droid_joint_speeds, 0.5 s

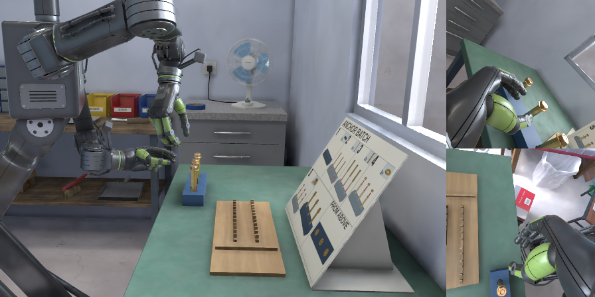R joints 114 45 -115 129 -79 93 41, 348 -219 215, 39 10 -92, -68 -64 -36, 32, tips 15 23 125, 24 70 125, 6 71 125, -10 40 66, -22 39 59. L joints 9 11 -84 106 106 97 -10, 342 -27 104, 89 -44 -14, -44 -90 0, 32, tips 15 -23 124, 23 -71 125, 6 -70 125, -10 -40 66, -21 -39 60. Torso joints 439. Base. Camera 186 -1312 441, 24 94 -23, 97 -24 2

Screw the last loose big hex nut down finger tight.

done
